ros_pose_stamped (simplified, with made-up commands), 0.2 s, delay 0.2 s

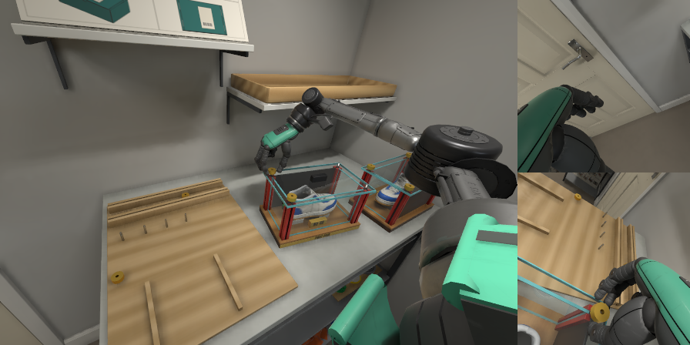R 495 -481 176, -1 -1 -100, 45 90 -1, 28, tips 15 25 125, 23 68 126, 6 68 125, -10 40 66, -22 39 60. L 444 285 371, 0 1 -100, -100 0 0, 96, tips 15 12 123, 21 -106 124, 4 -106 125, -13 -107 122, -28 -104 102. Base. Head -42 26. Camera 125 -61 497, 61 -60 -52, -66 -75 8
right_pose: {position: {x: 0.4951, y: -0.4809, z: 0.1761}, orientation: {x: -0.229, y: -0.973, z: 0.003, w: 0.002}}
right_gripper: {position: 0.0279}
right_thumb: {thumb_x: 0.0149, thumb_y: 0.0254, thumb_z: 0.1245}
right_index: {index_x: 0.0234, index_y: 0.0684, index_z: 0.1256}
right_middle: {middle_x: 0.0063, middle_y: 0.0683, middle_z: 0.1251}
right_ring: {ring_x: -0.0099, ring_y: 0.0399, ring_z: 0.0659}
right_little: {little_x: -0.0215, little_y: 0.0387, little_z: 0.0596}
left_pose: {position: {x: 0.4438, y: 0.2855, z: 0.3711}, orientation: {x: -0.708, y: 0.706, z: 0.002, w: 0.002}}
left_gripper: {position: 0.0960}
left_thumb: {thumb_x: 0.0151, thumb_y: 0.0120, thumb_z: 0.1231}
left_index: {index_x: 0.0211, index_y: -0.1057, index_z: 0.1242}
left_middle: {middle_x: 0.0040, middle_y: -0.1062, middle_z: 0.1253}
left_ring: {ring_x: -0.0125, ring_y: -0.1069, ring_z: 0.1215}
left_little: {little_x: -0.0281, little_y: -0.1044, little_z: 0.1022}
base: {forward: 0.0000, left: 0.0000, turn_left: 0.000}
head: {pan: -0.728, tilt: 0.451}

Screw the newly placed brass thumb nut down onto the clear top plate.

right_pose: {position: {x: 0.4969, y: -0.4803, z: 0.1751}, orientation: {x: -0.235, y: -0.972, z: 0.002, w: 0.002}}
right_gripper: {position: 0.0165}
right_thumb: {thumb_x: 0.0149, thumb_y: 0.0314, thumb_z: 0.1245}
right_index: {index_x: 0.0234, index_y: 0.0624, index_z: 0.1256}
right_middle: {middle_x: 0.0063, middle_y: 0.0632, middle_z: 0.1251}
right_ring: {ring_x: -0.0099, ring_y: 0.0399, ring_z: 0.0658}
right_little: {little_x: -0.0213, little_y: 0.0386, little_z: 0.0597}
left_pose: {position: {x: 0.4445, y: 0.2856, z: 0.3709}, orientation: {x: -0.708, y: 0.707, z: 0.002, w: 0.002}}
